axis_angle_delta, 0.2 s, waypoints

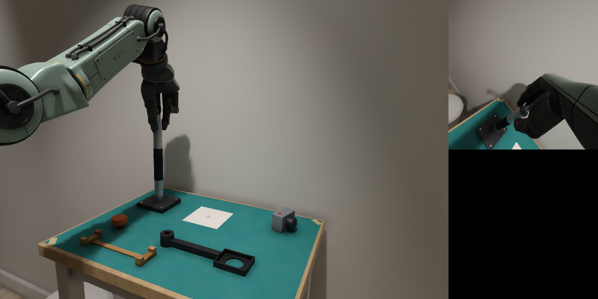R 673 50 233, 0 0 -100, 94 34 0, 25, tips 19 34 148, 31 79 150, 8 78 149, -14 48 78. Camera 36 -457 347, 88 42 -22, 44 -90 3

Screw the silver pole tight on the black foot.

position: 0.0 -0.1 -0.1; rotation: 0.02 0.01 1.00 19.0; gripper: 2.6; thumb: 0.0 -0.1 0.0; index: 0.0 0.0 0.0; middle: 0.0 0.0 0.0; ring: 0.0 0.0 0.2
